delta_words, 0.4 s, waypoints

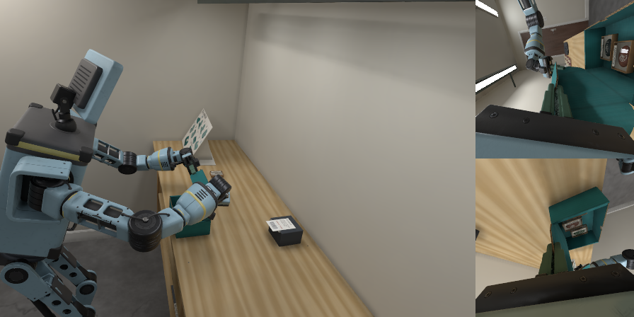R -30 733 1117, -10 81 58, -99 -2 -14, 2. L -136 702 1344, 31 0 -95, 36 92 12, 4. Base. Camera 1754, 4 41 91, 99 -10 0

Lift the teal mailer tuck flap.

R right 1 tipaway 0 close 2 L left 20 up 10 away 30 tipnear 4 cw 2 tipleft 20 open 48 B500500500
